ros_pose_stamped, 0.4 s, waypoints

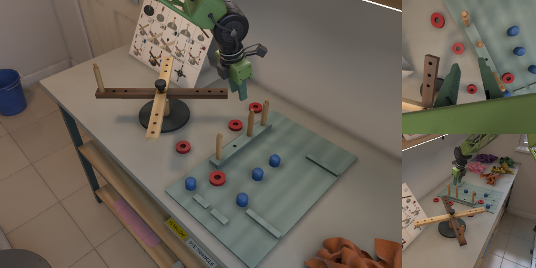R 990 -119 177, 22 1 -98, 4 -100 0, 36. Base. Camera 562 -791 773, 30 66 -69, 90 -43 -2
pose: {position: {x: 0.9897, y: -0.1189, z: 0.1768}, orientation: {x: -0.994, y: -0.021, z: -0.111, w: 0.004}}
gripper: {position: 0.0355}
base: {forward: 0.0000, left: 0.0000, turn_left: 0.000}

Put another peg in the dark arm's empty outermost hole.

pose: {position: {x: 1.0236, y: -0.1474, z: 0.1508}, orientation: {x: -0.991, y: -0.022, z: -0.129, w: 0.003}}
base: {forward: 0.0000, left: 0.0001, turn_left: 0.000}
